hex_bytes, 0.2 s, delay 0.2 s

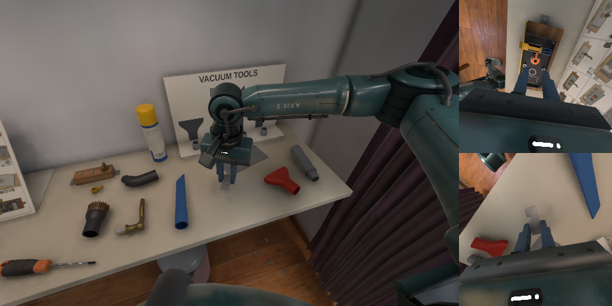R -6 380 337, 0 100 0, -98 0 19, 20. L -624 331 109, -1 100 0, -32 0 95, 26. Base. Head -14 41. Camera 442, 0 66 75, 100 0 0

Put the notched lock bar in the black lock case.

8998647758037F8B56FEE800800800800800800C28800800800800800
